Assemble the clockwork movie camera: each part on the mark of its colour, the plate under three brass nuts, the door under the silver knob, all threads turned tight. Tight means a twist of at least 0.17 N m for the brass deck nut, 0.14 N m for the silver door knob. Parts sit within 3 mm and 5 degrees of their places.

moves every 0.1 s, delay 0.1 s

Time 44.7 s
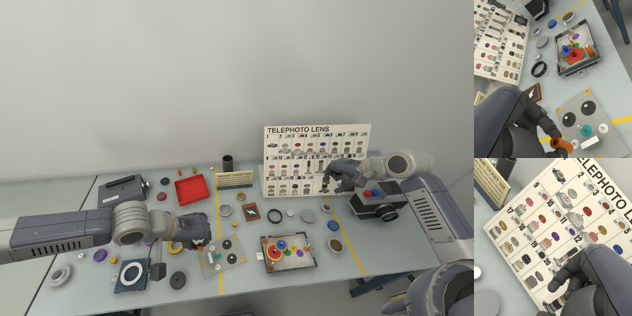C545 R581630349500600500463500593014t515526624i515567625m507543574r490540566l478539560e609605254 L477645306500600500409500458003t515467624i517443625m507455563r490458556l478459551e381569278

R512492509500510500500 L559504514501496500500t502489497r499499500
R507495505500506500500 L560505514501497500500e551532540
L559505514500497500500e554523536
L555505513500497500500e552517529
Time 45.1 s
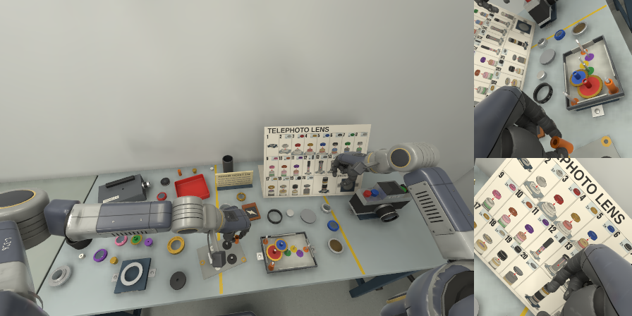C545 R585627352500600500473500596014t515526624i515567625m507543574r490540566l478539560e609603256 L504647312499600499411499454003t516467624i517443625m507455563r490457556l478459551e404583295

L548505511501497499500e547513521
L537504508
L526502507501498500500
L513501504
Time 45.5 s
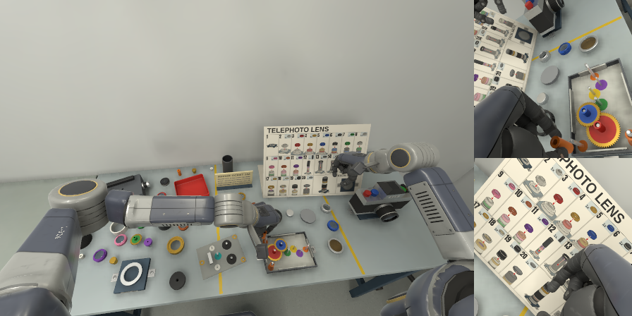C545 R584627351500600500473500596014t515526624i515567625m507543574r490540566l478539560e609603256 L522649316500600500413500451003t516467624i517443625m507455563r490457556l478459551e421587302

hold
hold
hold
hold
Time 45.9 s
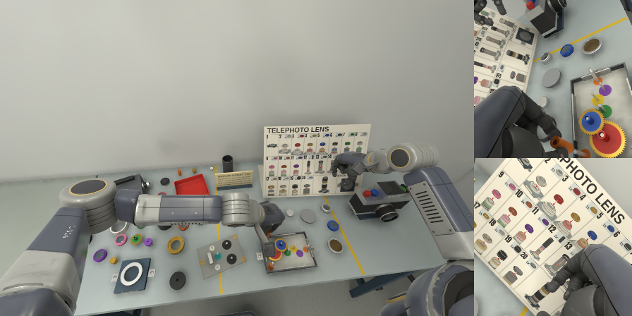C545 R585627351500600500473500596014t515526624i515567625m507543574r490540566l478539560e609603256 L523649316500600500413500451003t516467624i517443625m507455563r490457556l478459551e422588303

hold
R499500498 L498500499
R498500498
hold
hold
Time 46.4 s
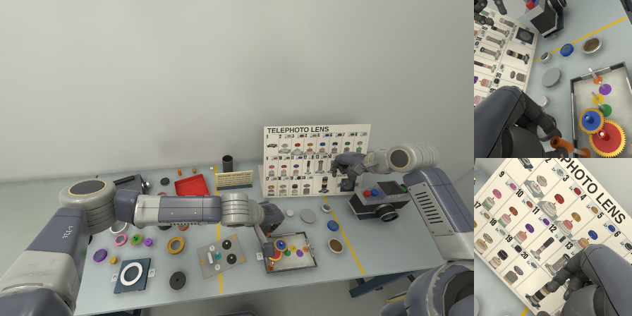C545 R584628351500600500473500596014t515526624i515567625m507543574r490540566l478539560e609603256 L523649316500600500413500451003t516467624i517443625m507455563r490457556l478459551e422588302

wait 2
L499501500
L499504501
L499505500
L499505499
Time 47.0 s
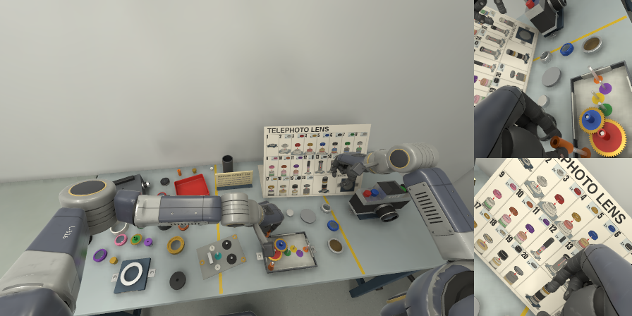C545 R584628351500600500473500596014t515526624i515567625m507543574r490540566l478539560e609603256 L523651317500600500413500451003t516467624i517443625m507455563r490457556l478459551e422589302

L499505499
L499505499
L499505498
L499505498
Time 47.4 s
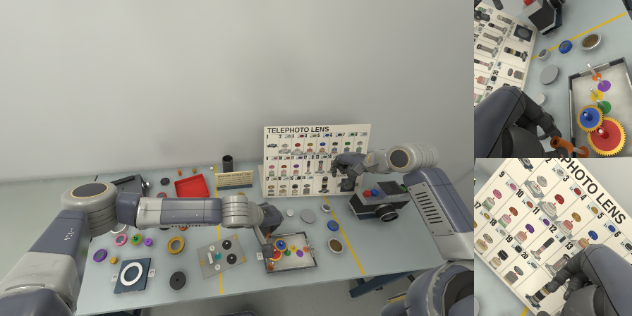C545 R584628351500600500473500596014t515526624i515567625m507543574r490540566l478539560e609603256 L523653317500600500413500451003t516467624i517443625m507455563r490457556l478459551e422590302

L499505498
L498505498
L498505499
L499505499
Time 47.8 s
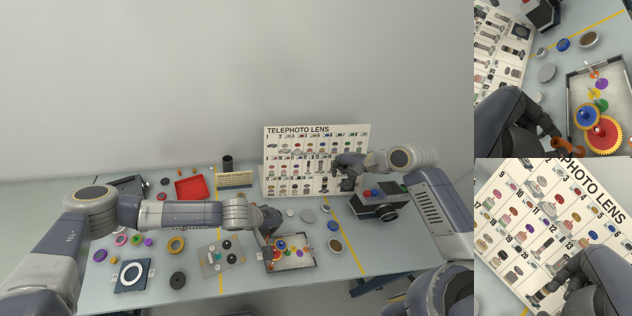C545 R584628351500600500473500596014t515526624i515567625m507543574r490540566l478539560e609603256 L523656317500600500413500451002t516467624i517443625m507455563r490457556l478459551e422592301

L499505498
L499505498
L499505499e502499501
L499505499
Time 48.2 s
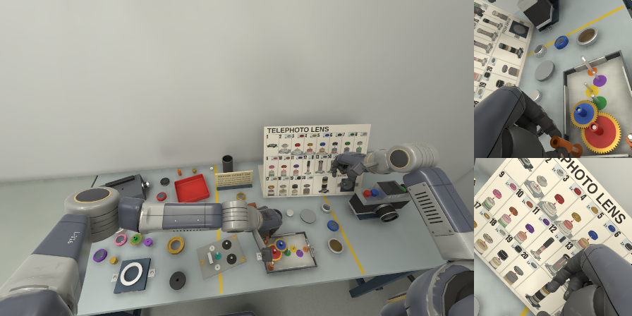C545 R584628351500600500473500596014t515526624i515567625m507543574r490540566l478539560e609603256 L522658316500600500413500451002t516466624i517443625m507455563r490457556l478459551e422593300

L499505498
L499506498
L499506499
L499505499
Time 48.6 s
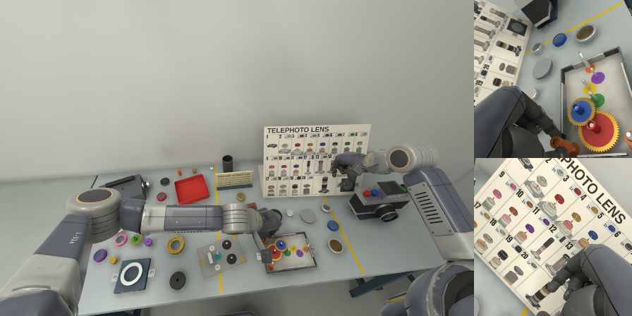C545 R584628351500600500473500596014t515526624i515567625m507543574r490540566l478539560e609603256 L523660316500600500413500451002t516466624i517443625m507455563r490457556l478459551e422593300

L499505498
L499505498
L499505499
L499504499
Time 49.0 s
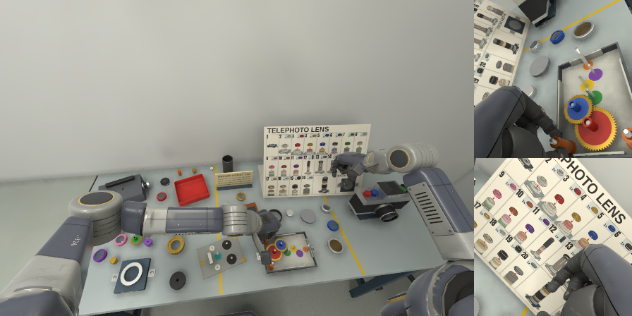C545 R584628351500600500473500596014t515526624i515567625m507543574r490540566l478539560e609603256 L523663316500600500413500451002t516466624i517443626m507455563r490457556l478459551e423595299

hold
hold
hold
Rt500496500i500504500 Lt501495499i501506498
Lt500499500i500501500
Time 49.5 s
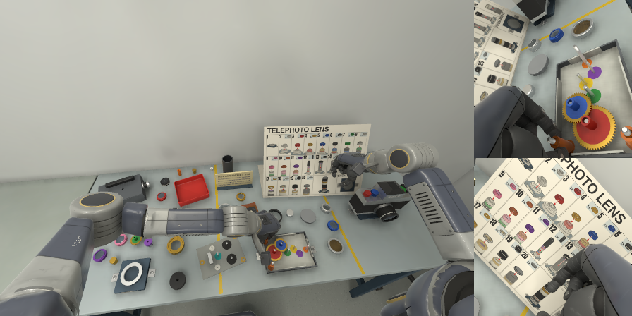C545 R584628351500600500473500596014t515526624i515567625m507543574r490540566l478539560e609603256 L523664317500600500413500451002t516466624i517443626m507455563r490457556l478459551e423595299

Lt500501500i500499500
Lt500502500i500497500
Lt500504500i500497500
Lt500507500i499491500m500500502r500501502l500501502
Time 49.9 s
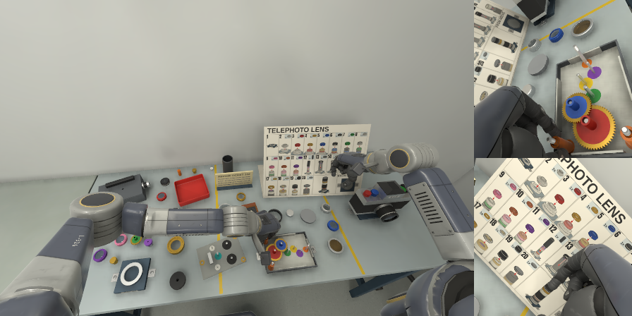C545 R584628351500600500473500596020t515522624i515571625m507543574r490540566l478539560e609603256 L523664317500600500413500451007t516469624i517440626m507455563r490457556l478459551e423595299

L499499499r500502503
Lm500501507r501503504l501502505
Lt499501500m499500506r500501506l501501503
Lm499500506
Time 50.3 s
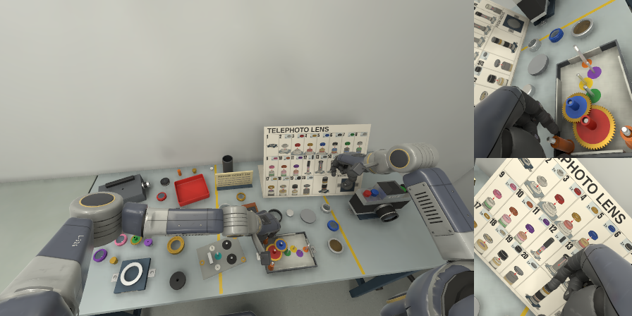C545 R584628351500600500473500596020t515522624i515571625m507543574r490540566l478539560e609603256 L522664317500600500413500451016t516475624i516432626m507456569r490460561l479461556e423595299

Lm500500505r500500504l500500502
hold
L499495499m500500502r500500502l500500502
L499488499l500500502
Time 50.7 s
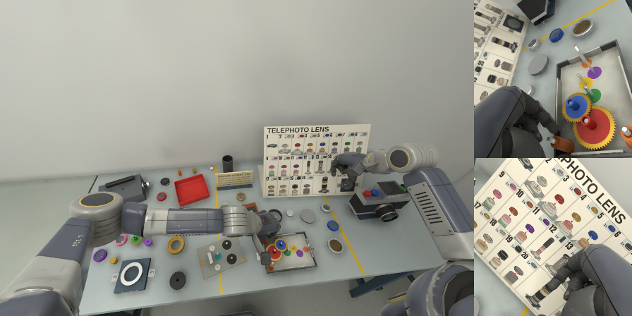C545 R584628351500600500473500596020t515522624i515571625m507543574r490540566l478539560e609603256 L522664317500600500413500451016t515475624i516432626m507456574r490460565l478461557e423595299

R493499498 L496480499500499500500
R481501496500499500500 L490473498500498500500l501500501e489486503
R466504492500498500500 L478470498500496500500e479485499
R452506489500497500500 L463469498500492500500e466485492
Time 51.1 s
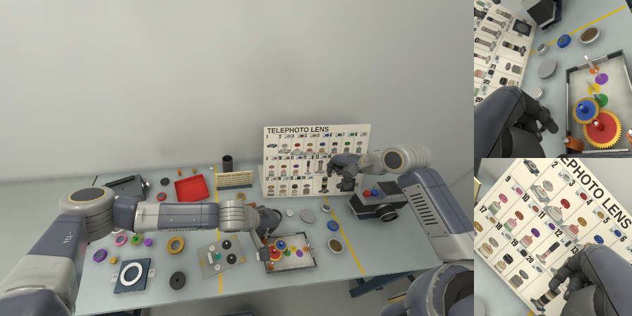C545 R576629350500600500472500596020t515522624i515571625m507543574r490540566l478539560e607605256 L517653316500600500415500448016t515475624i516432626m506456574r490460566l479461559e417590300

R443507488500497500500 L452471498500489500500e457487484
R440507488500497499500 L447475498500488500500e454489477
R440508488500497500500 L445480497499488500500e455488472
R441508488500497500500 L445483497499488500500e456487467
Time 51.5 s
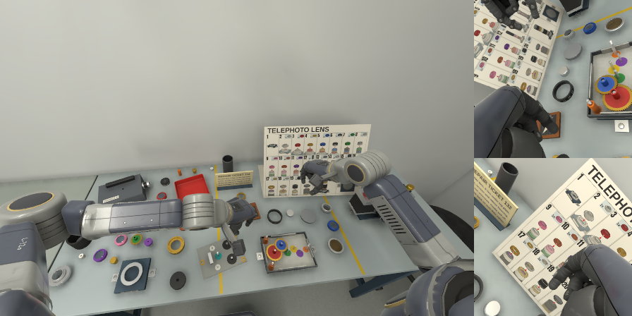C545 R551632345500600500467500594020t515522624i515571625m507543574r490540566l478539560e603610262 L496641316500600500425501434016t515475624i516432626m506456574r490460566l479461559e397585290

R442508487500497500500 L444485498500488500500e457486461
R442508487500497500500 L443487498500487501500e461484458
R441508488500496500500 L444488497500487501500e465483455
R441509488500496500500 L444489497500488500500
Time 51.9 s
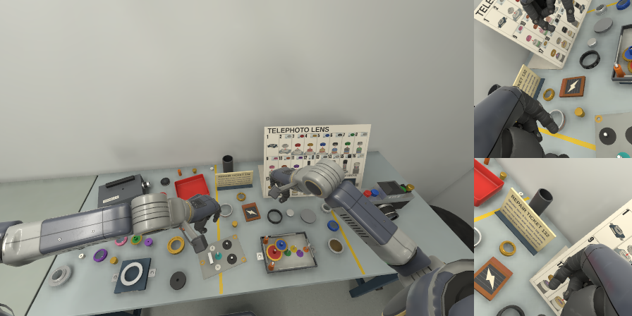C545 R529636341501600500463500593020t515522624i515571625m507543574r490540566l478539560e597613270 L474636316500600500438500422016t515475624i516432626m506456574r490460566l479461559e383580276

R442509488501497500500 L444489498499488500500
R442509487500497501500e468504529 L444490498499487501500
R443509488500497501500e466501530 L444491498500487501500
R443509489501497500500e462500529 L444491498500487500500
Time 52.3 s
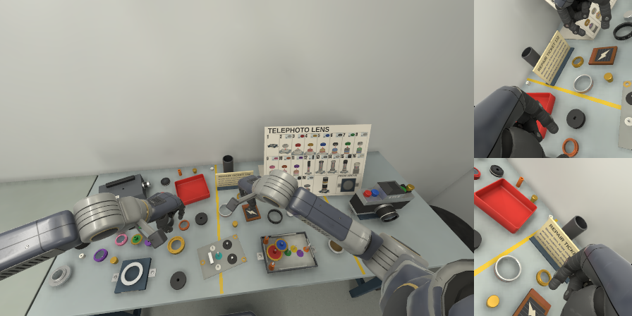C545 R500641336500600500458500591020t515522624i515571625m507543574r490540566l478539560e581616287 L446631315500600500456500410016t515475624i516432626m506456574r490460566l479461559e370570247

R442509488501497500500e459499526 L443491498500487500500
R442509487500497501500e457497524 L443492498500487501500
R443509488500497501500e456496521 L444493498500487500500
R443510488500496501500e454494518 L444493498500487500500
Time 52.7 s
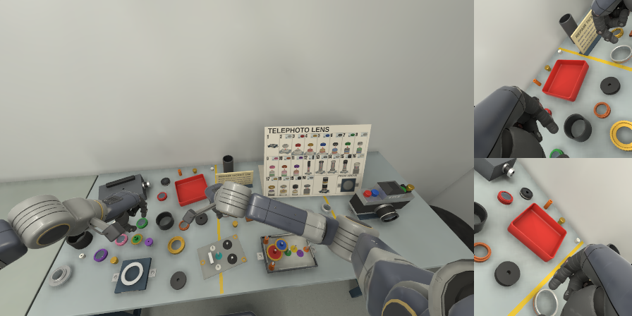C545 R474645331501600500454501589020t515522624i515571625m507543574r490540566l478539560e562615298 L421628315500600500475500403016t515475624i516432626m506456574r490460566l479461559e369561226

R443510487501496501500e453492514 L445492498500487500500
R443510488501497500500e451490510 L445493498500488501500
R443510488500497501500e450488506 L444493498500488501500
R443511487500497501500e450487502 L444494497500487500500
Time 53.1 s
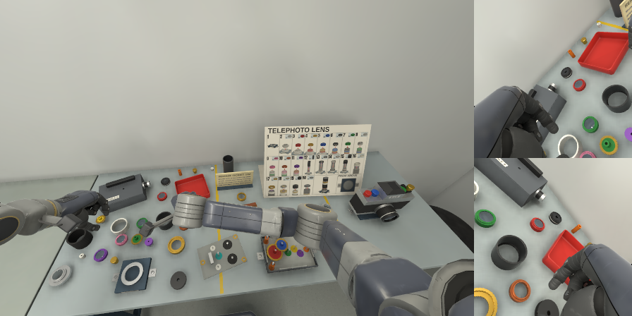C545 R448650326501600500450501587020t515522624i515571625m507543574r490540566l478539560e540610303 L396625315500600500494500400016t515475624i516432626m506456574r490460566l479461559e372557215

R444512488500496501500e449487498 L447495497500487500500
R444512488501496501500e448485493 L452495498500488501500
R446512489501497501500 L459495498500490501500
R451513490500497501500 L469496498500493500500
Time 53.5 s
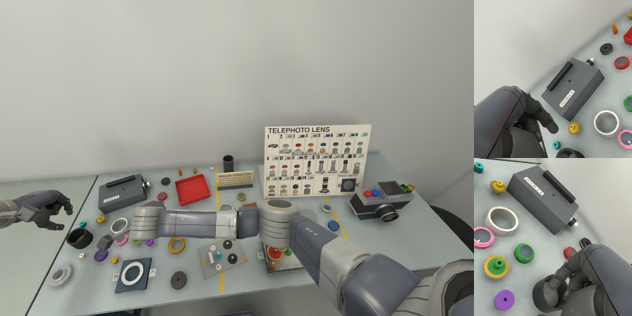C545 R423656322501600500446500584020t515522624i515571625m507543574r490540566l478539560e517604300 L374623314500600500512500401016t515475624i516432626m506456574r490460566l479461559e374557211

R460514492 L480498498500495500500
R472513494500498501500 L492498499
R484510496
hold
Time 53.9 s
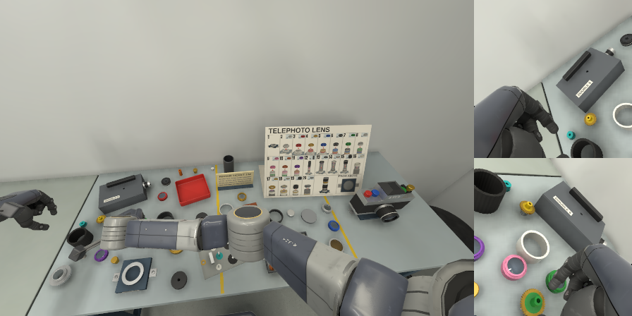C545 R410662319501600500444501583020t515522624i515571625m507543574r490540566l478539560e504600293 L368623314500600500516500401016t515475624i516432626m506456574r490460566l479461559e374558211

R501500500
hold
hold
hold
hold
